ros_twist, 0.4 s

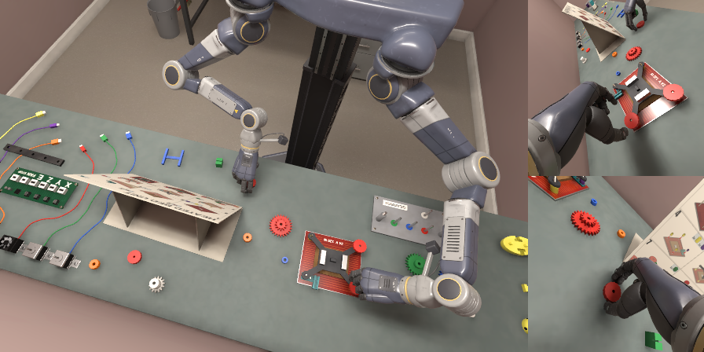R 342 -53 17, 0 0 -100, 96 29 0, 47, tips 15 15 125, 24 79 126, 6 76 125, -10 41 66, -21 39 59. L 483 400 113, 0 0 -100, -22 97 0, 35, tips 14 -13 124, 15 -81 125, 6 -44 74, -10 -40 66, -21 -39 59. Base. Camera 726 193 921, -42 -21 -88, -50 86 3

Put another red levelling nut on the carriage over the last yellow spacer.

right_twist: {linear: {x: 0.000, y: 0.000, z: 0.000}, angular: {x: 0.00, y: 0.00, z: 0.00}}
right_gripper: {position: 0.031}
right_thumb: {thumb_x: 0.000, thumb_y: 0.014, thumb_z: 0.000}
right_index: {index_x: 0.000, index_y: -0.025, index_z: 0.000}
right_middle: {middle_x: 0.000, middle_y: -0.017, middle_z: 0.000}
right_ring: {ring_x: 0.000, ring_y: 0.000, ring_z: 0.000}
right_little: {little_x: 0.000, little_y: 0.000, little_z: 0.000}
left_twist: {linear: {x: 0.000, y: 0.000, z: 0.000}, angular: {x: 0.00, y: 0.00, z: 0.00}}
left_gripper: {position: 0.035}
left_thumb: {thumb_x: 0.000, thumb_y: 0.000, thumb_z: 0.000}
left_index: {index_x: 0.000, index_y: 0.000, index_z: 0.000}
left_middle: {middle_x: 0.000, middle_y: 0.000, middle_z: 0.000}
left_ring: {ring_x: 0.000, ring_y: 0.000, ring_z: 0.000}
left_little: {little_x: 0.000, little_y: 0.000, little_z: 0.000}
cmd_vel: {linear: {x: 0.000, y: 0.000}, angular: {z: 0.000}}
